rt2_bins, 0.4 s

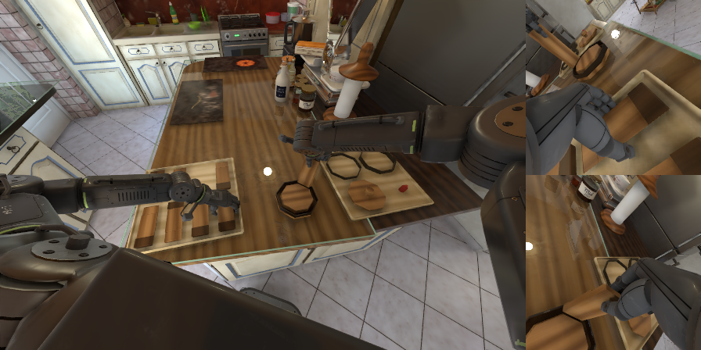R 561 -8 158, -1 -3 -100, 92 -39 0, 3, tips 13 28 105, 20 43 106, 5 46 105, -9 36 47, -18 35 43. L 361 243 18, 0 0 -100, -49 87 -1, 62, tips 13 -2 105, 18 -77 105, 3 -76 105, -10 -77 102, -23 -78 91. Base. Head 18 52. Camera 126 26 611, 58 19 -79, 31 -95 0

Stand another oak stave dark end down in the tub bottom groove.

0 126 128 116 128 128 128 255 128 128 128 128 128 128 128 128 128 128 128 128 128 128 128 128 128 128 129 129 128 102 128 124 128 128 134 128 129 132 128 128 133 128 128 133 128 128 128 128 128 128
